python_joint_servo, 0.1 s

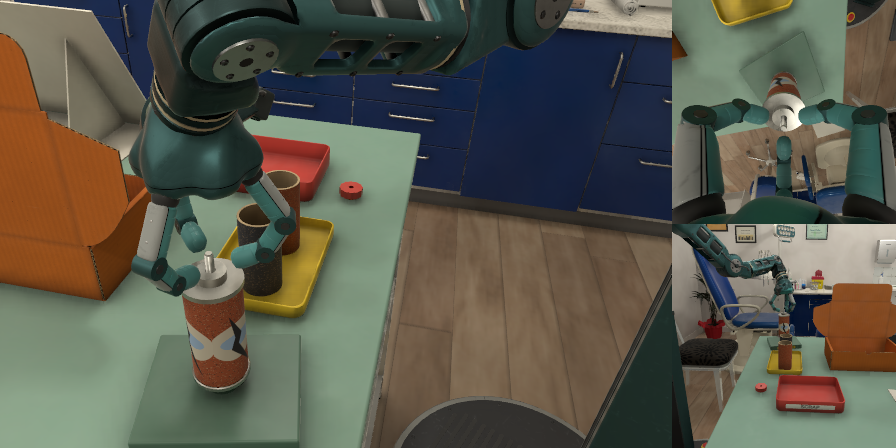R joints -76 42 58 -41 -100 -93, 270 482 1019, 0 0 -100, -95 31 0, 37, tips 0 -27 136, 23 13 136, -23 13 136. Torso joints 834. Base. Camera -33 720 1320, 48 -67 -56, -80 -60 4
arm.servo_j([-1.333, 0.737, 1.004, -0.712, -1.754, -1.623])
arm.gripper.move(0.037)
arm.move_thumb(0.000, -0.027, 0.136)
arm.move_index(0.023, 0.013, 0.136)
arm.move_middle(-0.023, 0.013, 0.136)
torso.move(0.834)
base.move(0.000, 0.000, 0.000)

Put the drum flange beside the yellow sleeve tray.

arm.servo_j([-1.331, 0.733, 0.959, -0.706, -1.711, -1.589])
arm.move_thumb(0.000, -0.026, 0.136)
arm.move_index(0.022, 0.013, 0.136)
arm.move_middle(-0.022, 0.013, 0.136)
